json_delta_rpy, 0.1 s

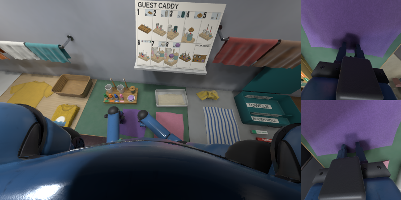R 322 73 16, -1 0 -100, 100 -8 -1, 29. L 337 282 16, 0 1 -100, -100 8 0, 29. Base. Camera 94 4 901, 47 3 -88, 7 -100 0

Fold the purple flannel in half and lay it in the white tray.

{"right": {"position": {"x": 0.2, "y": 0.3, "z": -0.2}, "grip": 0.24}, "left": {"rotation": {"roll": 0.1, "pitch": -0.1, "yaw": 0.0}, "grip": 0.24}}
